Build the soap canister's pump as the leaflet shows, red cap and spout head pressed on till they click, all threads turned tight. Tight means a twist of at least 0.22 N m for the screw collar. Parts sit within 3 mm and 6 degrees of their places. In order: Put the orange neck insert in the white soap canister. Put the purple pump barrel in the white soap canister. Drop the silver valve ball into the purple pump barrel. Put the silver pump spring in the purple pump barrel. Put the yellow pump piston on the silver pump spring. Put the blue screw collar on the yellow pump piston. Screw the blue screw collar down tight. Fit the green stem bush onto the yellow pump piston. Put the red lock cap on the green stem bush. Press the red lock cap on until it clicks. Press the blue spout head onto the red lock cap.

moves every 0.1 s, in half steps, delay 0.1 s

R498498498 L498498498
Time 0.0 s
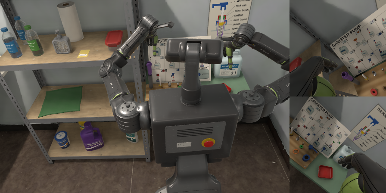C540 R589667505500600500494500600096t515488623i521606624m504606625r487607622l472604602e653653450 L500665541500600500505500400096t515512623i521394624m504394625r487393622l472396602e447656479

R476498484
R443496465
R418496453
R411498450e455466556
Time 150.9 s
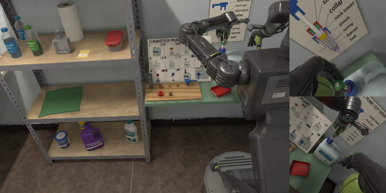C540 R629667525500600500495500600096t515488623i521606624m504606625r487607622l472604602e700610531 L611693596499600499497499400017t515471624i524440625m506437625r490458556l478458551e544642532

L502518498
hold
hold
L500498498
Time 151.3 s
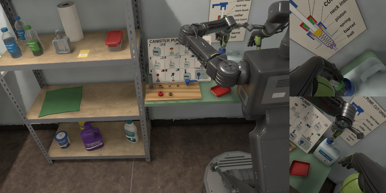C540 R629667525500600500495500600096t515488623i521606624m504606625r487607622l472604602e700610531 L611698596499600499497499400017t515471624i524440625m506437625r490458556l478458551e544643532

hold
hold
hold
L500500498t501494498m499504498
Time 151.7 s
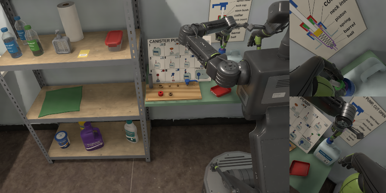C540 R629667525500600500495500600096t515488623i521606624m504606625r487607622l472604602e700610531 L611698596499600499497499400017t515471624i524440625m506437625r490458556l478458551e544643532

L500502498t500498500i500501500m500501500
Lt500501500i500499500m500499500
Lt499503500i500497500m501497500
Lt500505500i500494500m500495500
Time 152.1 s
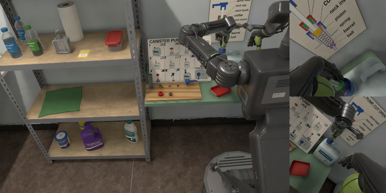C540 R629667525500600500495500600096t515488623i521606624m504606625r487607622l472604602e700610531 L611699596499600499497499400019t516472625i524439626m506436625r490458556l478458551e544644533

Lt500507500i500491500m500493500r500501502l500501501
Lt500503500m500495500r500502506l501502505
Lm500498500r500500505l500501504
Lt499493500i500505500m500507500r500501508l501501507
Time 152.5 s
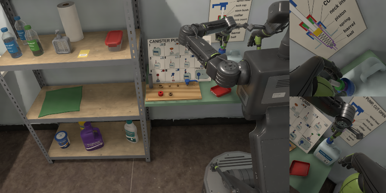C540 R629667525500600500495500600096t515488623i521606624m504606625r487607622l472604602e700610531 L611699596499600499497499400032t515477624i524431625m506430625r490459558l478460553e544644533

L501496496t499489500i500511500m500511500
L501494496t500495499i500502499m500501499r500501503
Lt501492498i499504499m500503499r500500499l500500499
L500496498t501488496i499503498m499505497r500500497l500500497
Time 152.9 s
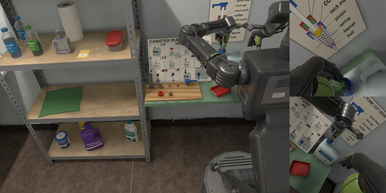C540 R629667525500600500495500600096t515488623i521606624m504606625r487607622l472604602e700610531 L611699596499600499497499400019t515471625i524437625m507435626r490460566l479461559e544644532

Li499505499m499507498r500500497
Lr500500497l501499497
Lt500495499i500502499m500505498r500500497
Ll501499498
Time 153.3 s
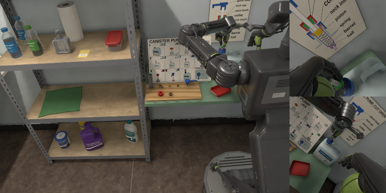C540 R629667525500600500495500600096t515488623i521606624m504606625r487607622l472604602e700610531 L611698596499600499497499400017t515468623i523437625m506435625r490460563l479460556e544644532

L503500496r500500497l500500498
L501500496l500500498
hold
Lt499493498m500504499r500499498l500499498
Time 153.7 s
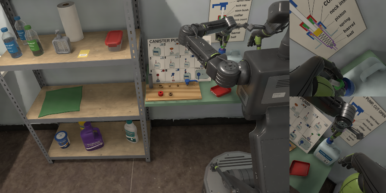C540 R629667525500600500495500600096t515488623i521606624m504606625r487607622l472604602e700610531 L611699596499600499497499400017t515469624i524437624m506435625r490460559l479460554e544644532

L500498500
L502500500
Lr500499499l500499499
hold
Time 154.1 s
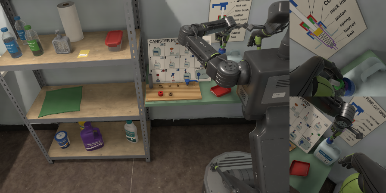C540 R629667525500600500495500600096t515488623i521606624m504606625r487607622l472604602e700610531 L611699596499600499497499400017t514469624i524437624m506435625r490459557l478459552e544644532

L501500496
L501502496r500499499
L500502498
L500500498
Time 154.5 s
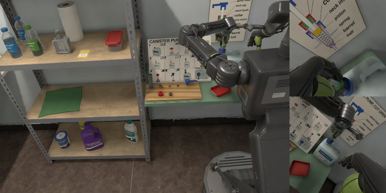C540 R629667525500600500495500600096t515488623i521606624m504606625r487607622l472604602e700610531 L611700596499600499497499400017t514469624i524437624m506435625r490458556l478458551e544644533

hold
L500498498
hold
hold
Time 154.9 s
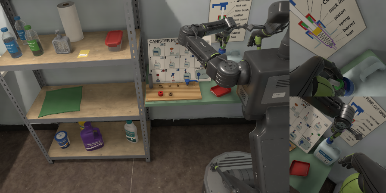C540 R629667525500600500495500600096t515488623i521606624m504606625r487607622l472604602e700610531 L611700596499600499497499400017t514469624i524437624m506435625r490458556l478458551e544644533

Lt500495499i500502500m500504499
Lt500498500i500501500m500501500
Lt500501500i500499500m500499500
Lt500503500i500496500m500497500
Lt500504500i500495500m500495500
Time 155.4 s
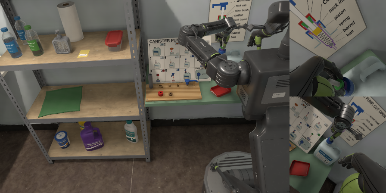C540 R629667525500600500495500600096t515488623i521606624m504606625r487607622l472604602e700610531 L611700596499600499497499400020t514470624i524437624m506434626r490458556l478458551e544644533

Li500497500
Lt500504500i500498500m500498500r500500503l501502502
Li500498501r500501504l500501503
Lt501503500r500503505l501502505
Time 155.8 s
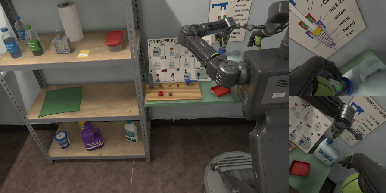C540 R629667525500600500495500600096t515488623i521606624m504606625r487607622l472604602e700610531 L611700596499600499497499400028t514474624i524433624m506430626r490458558l478459552e544644533

Li500498501r500501506l500501503
hold
Li500499500r500499503l500500502
Lr500500502
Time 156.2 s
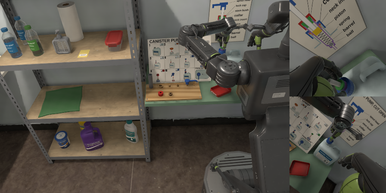C540 R629667525500600500495500600096t515488623i521606624m504606625r487607622l472604602e700610531 L611700596499600499497499400031t515476624i524430626m506430626r490459564l478460556e544644533

L500494498t500506501i500494500m500494500
L500472498t500512501i500488500m500488500l500500502
L498450498t500511500r500500501
L490446496
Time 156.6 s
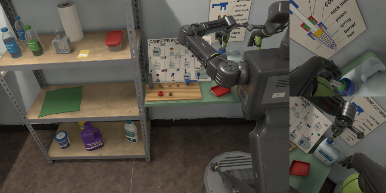C540 R629667525500600500495500600096t515488623i521606624m504606625r487607622l472604602e700610531 L611696596499600499497499400047t515484625i524422626m506422626r490460565l478460558e544643532

L477456494
L447482490l501501501e459492475
L422508484e435506462
L409526476e424522454
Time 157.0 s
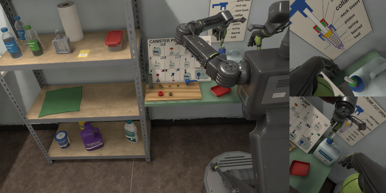C540 R629667525500600500495500600096t515488623i521606624m504606625r487607622l472604602e700610531 L603690595499600500497499400055t515488624i524418625m506418626r490460566l479461560e539640529

L406536469e425524448
L408540465
L411542462
L415542458
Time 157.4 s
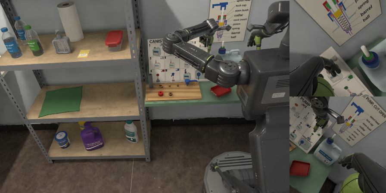C540 R629667525500600500495500600096t515488623i521606624m504606625r487607622l472604602e700610531 L582698588500600500497500400055t515488624i524418625m506418626r490460566l479461560e523645518

L416542457
L418542455
L417540451500500500500e452520420
L417540449e456518416
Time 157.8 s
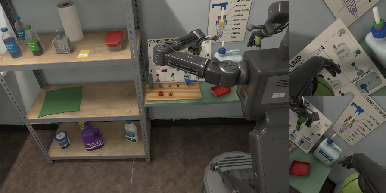C540 R629667525500600500495500600096t515488623i521606624m504606625r487607622l472604602e700610531 L564708579500600500497500400055t515488624i524418625m506418626r490460566l479461560e510651502

L419536449e463516413
L419538447
L420538445
L420534445
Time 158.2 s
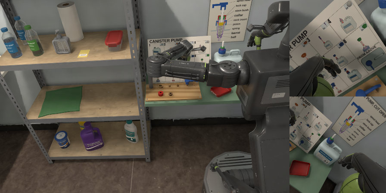C540 R629667525500600500495500600096t515488623i521606624m504606625r487607622l472604602e701611531 L546716568500600500497500400055t515488624i524418625m506418626r490460566l479461560e502655484

L418534445
L418534445
L417534447
L417536449
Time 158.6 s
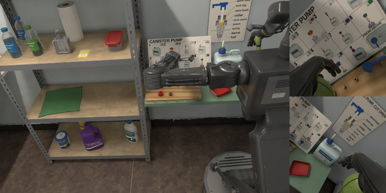C540 R629667525500600500495500600096t515488623i521606624m504606625r487607622l472604602e701611531 L528724556500600500497500400055t515488624i524418625m506418626r490460566l479461560e499658465

L417536451
L424538458
L435542466500500500500
L457540477
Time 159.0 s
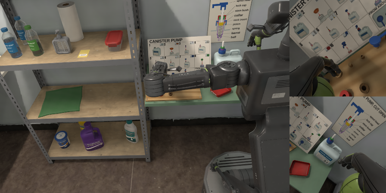C540 R629667525500600500495500600096t515488623i521606624m504606625r487607622l472604602e701611531 L510733547500600500497500400055t515488624i524418625m506418626r490460566l479461560e500659453

L478534488
L492520497
L498504500
hold
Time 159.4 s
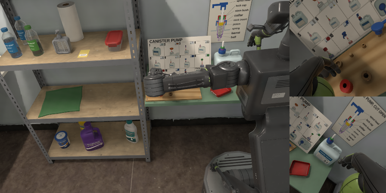C540 R629667525500600500495500600096t515488623i521606624m504606625r487607622l472604602e701611531 L505739544501600500497500400055t515488624i524418625m506418626r490460566l479461560e500658452

L502498498
L502502498t500494500i500506500m500506500
L504516499t500488500i500512500m500512500
L506532499t500488500i500512500m500512500
L506532501t500489500i500513500m500513500
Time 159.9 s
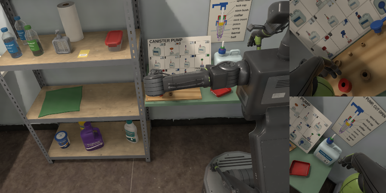C540 R629667525500600500495500600096t515488623i521606624m504606625r487607622l472604602e701611531 L506742544500600500497500400040t515481624i524426626m506426626r490460566l479461560e499658453

L504522501t500491500i500506500m500506500
L504510499t500493500i500506500m500506500
Lt501497499i499502499m500502499
L502500498t502489497i499506498m500506497r500500497l500500498
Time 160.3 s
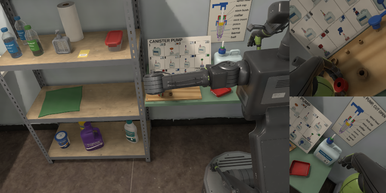C540 R629667525500600500495500600096t515488623i521606624m504606625r487607622l472604602e701611531 L506746544500600500497500400027t514475625i524434626m506433626r490460566l479461560e499659456

Lt502482494i498509497m500509496
Lt502481494l501500497
Lt502480494i499510497m500510497r500500497l501499497
Li499511497
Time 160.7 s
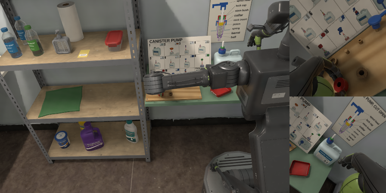C540 R629667525500600500495500600096t515488623i521606624m504606625r487607622l472604602e701611531 L506746544500600500497500400025t515475624i524434625m506434625r491460563l479461557e499659456

Lr500500497l500500498
Lr499500497l500500498
hold
L504496501r500499497l500499498
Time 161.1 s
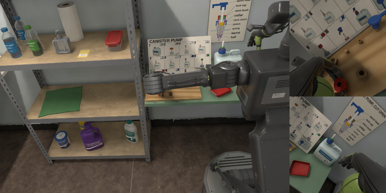C540 R629667525500600500495500600096t515488623i521606624m504606625r487607622l472604602e701611531 L506746544500600500497500400025t515475624i525435625m507434625r490460560l479460554e499659456

L514474504
L526450512498500498500
L547434523499500496500r499499498l500499498
L566430533497500495500
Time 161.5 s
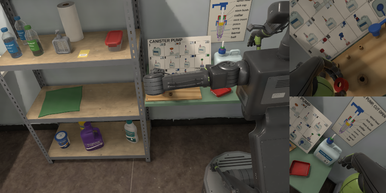C540 R629667525500600500495500600096t515488623i521606624m504606625r487607622l472604602e701611531 L510740546501600499497499400025t515475624i525435625m507434625r490459558l479460553e499659454

L577432538497500495500
L579436539497500495500m499510496r500498499
L581438541497502495500
L581440541495502495500
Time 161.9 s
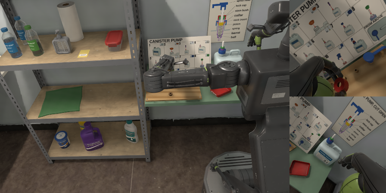C540 R629667525500600500495500600096t515488623i521606624m504606625r487607622l472604602e701611531 L526726554505600497497497400025t515475624i525435625m506434625r490457556l478459551e499658460

L583440541495500493500e504488565
Re496494501 L583442539497500493500e507480570
L585444542497500495500
L585446542495500495500
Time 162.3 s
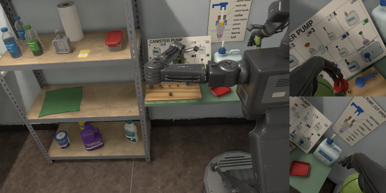C540 R629667525500600500495500600096t515488623i521606624m504606625r487607622l472604602e701610531 L543713563509599494496494400025t515475624i525435625m506434625r490457556l478459551e500656474

L585446540495500493500
L583446539497500493500e527470573
L585446542497500493500e533470576
L587446542497500495500e539472577
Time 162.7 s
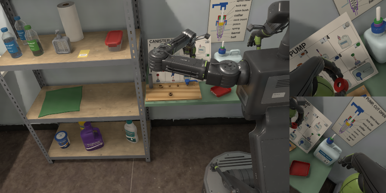C540 R629667525500600500495500600096t515488623i521606624m504606625r487607622l472604602e701610531 L561703572513599490496491401025t515475624i525435625m506434625r490457556l478459551e504651491

L587450542497500495500e545470576
L587454542497500495500e551470573
L589450542497500493500
L589454540497500493500
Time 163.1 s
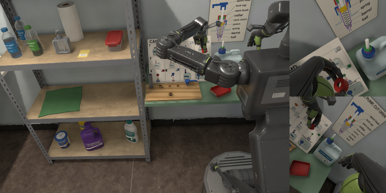C540 R629667525500600500495500600096t515488623i521606624m504606625r487607622l472604602e701610531 L580692582517598487496488401025t515475624i525435625m506434625r490457556l478459551e514645507

L589456542499500496500
L589462542497500495500
L585468540e571480553
L577480536499500496500e568482545
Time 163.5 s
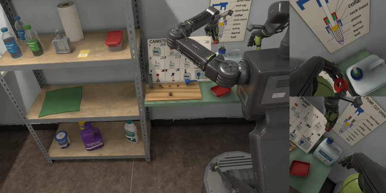C540 R629667525500600500495500600096t515488623i521606624m504606625r487607622l472604602e700610531 L599684591521597484495485401025t515475624i525435625m506434625r490457556l478459551e528640521

L557496527
L536510516500500498500
L517508507
hold
